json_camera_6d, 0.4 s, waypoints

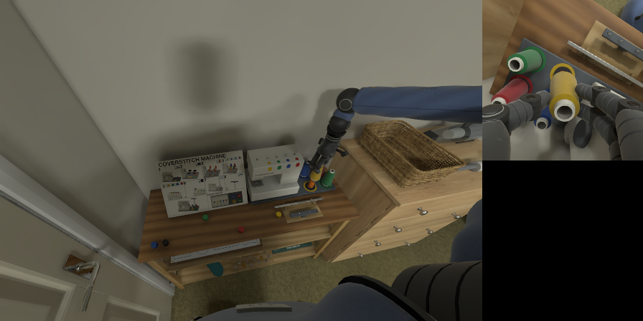R 400 30 922, 0 70 72, -81 43 -41, 32, tips 0 -28 176, 15 26 178, -15 28 178. Base. Camera 876, 0 -70 -71
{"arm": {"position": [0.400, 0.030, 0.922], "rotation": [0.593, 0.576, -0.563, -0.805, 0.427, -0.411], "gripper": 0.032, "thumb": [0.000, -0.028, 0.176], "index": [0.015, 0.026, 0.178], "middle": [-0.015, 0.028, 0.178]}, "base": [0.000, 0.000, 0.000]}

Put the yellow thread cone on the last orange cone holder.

{"arm": {"position": [0.402, 0.052, 0.949], "rotation": [0.593, 0.579, -0.560, -0.805, 0.421, -0.417], "gripper": 0.017, "thumb": [0.000, -0.017, 0.173], "index": [0.015, 0.018, 0.175], "middle": [-0.015, 0.020, 0.176]}, "base": [0.000, 0.000, 0.000]}
